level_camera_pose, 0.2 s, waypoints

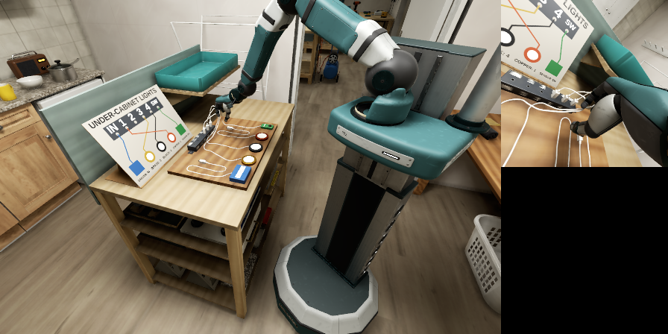R -145 506 1024, -16 97 16, -73 -22 64, 20, tips 16 22 124, 16 71 126, 7 43 74. Base. Camera 644, -1 62 78, 100 2 0
R464626506484597516427478564020t500500500i500500500m500500500 B500500500

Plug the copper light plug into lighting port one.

R466627507477596512437475573021t501499500
